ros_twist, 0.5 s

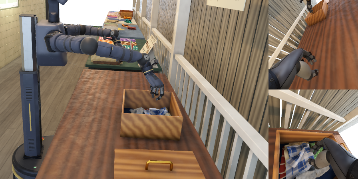R 636 -513 136, 0 6 -100, 62 -78 -5, 19, tips 15 30 124, 23 64 125, 6 64 125, -10 40 66, -21 39 60. L 529 242 154, 0 0 -100, -44 90 0, 23, tips 15 -28 124, 24 -66 125, 6 -65 125, -10 -40 66, -22 -39 60. Base. Camera 192 -1923 686, 21 92 -33, 98 -19 8

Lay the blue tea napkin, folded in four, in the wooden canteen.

right_twist: {linear: {x: -0.003, y: 0.013, z: -0.012}, angular: {x: -0.04, y: -0.10, z: 0.59}}
right_gripper: {position: 0.019}
right_thumb: {thumb_x: 0.000, thumb_y: 0.000, thumb_z: 0.000}
right_index: {index_x: 0.000, index_y: 0.000, index_z: 0.000}
right_middle: {middle_x: 0.000, middle_y: 0.000, middle_z: 0.000}
right_ring: {ring_x: 0.000, ring_y: 0.000, ring_z: 0.000}
right_little: {little_x: 0.000, little_y: 0.000, little_z: 0.000}
left_twist: {linear: {x: 0.000, y: 0.000, z: 0.000}, angular: {x: 0.00, y: 0.00, z: 0.00}}
left_gripper: {position: 0.023}
left_thumb: {thumb_x: 0.000, thumb_y: 0.000, thumb_z: 0.000}
left_index: {index_x: 0.000, index_y: 0.000, index_z: 0.000}
left_middle: {middle_x: 0.000, middle_y: 0.000, middle_z: 0.000}
left_ring: {ring_x: 0.000, ring_y: 0.000, ring_z: 0.000}
left_little: {little_x: 0.000, little_y: 0.000, little_z: 0.000}
cmd_vel: {linear: {x: 0.000, y: 0.000}, angular: {z: 0.000}}
